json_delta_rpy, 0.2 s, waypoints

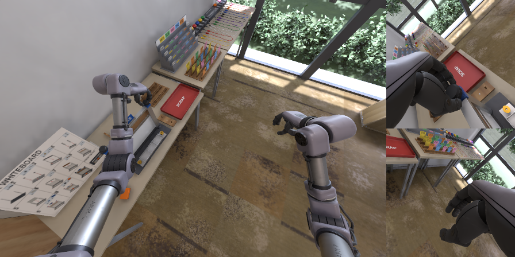R 500 -399 347, 0 0 -100, 100 0 0, 33, tips 15 23 124, 23 70 125, 5 71 125, -11 40 66, -27 37 59. L 678 263 319, 0 1 -100, -78 62 0, 27, tips 16 -25 125, 22 -68 125, 5 -67 125, -12 -43 56, -28 -40 51. Base. Head 0 63. Camera 223 0 885, 45 0 -89, 0 -100 0

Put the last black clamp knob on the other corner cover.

{"right": {"position": {"x": 0.1, "y": -0.8, "z": 0.4}, "rotation": {"roll": -0.1, "pitch": 0.0, "yaw": 0.0}, "thumb": {"thumb_x": 0.0, "thumb_y": -0.7, "thumb_z": -0.1}, "index": {"index_x": 0.2, "index_y": 0.4, "index_z": 0.0}, "middle": {"middle_x": 0.0, "middle_y": 0.1, "middle_z": 0.0}, "ring": {"ring_x": -0.2, "ring_y": 0.0, "ring_z": 0.1}, "little": {"little_x": -0.5, "little_y": 0.8, "little_z": -0.3}}, "left": {"position": {"x": -0.2, "y": -0.3, "z": 0.1}, "rotation": {"roll": -0.6, "pitch": 0.4, "yaw": -25.0}, "grip": 0.13, "thumb": {"thumb_x": 0.0, "thumb_y": -8.0, "thumb_z": -2.0}, "index": {"index_x": 0.0, "index_y": 4.0, "index_z": -1.0}, "middle": {"middle_x": 0.0, "middle_y": 2.0, "middle_z": -1.0}, "ring": {"ring_x": 0.1, "ring_y": 0.0, "ring_z": -0.1}, "little": {"little_x": 0.2, "little_y": -0.1, "little_z": 0.0}}, "base": {"forward": -0.2, "left": 0.1, "turn_left": 0.0}}
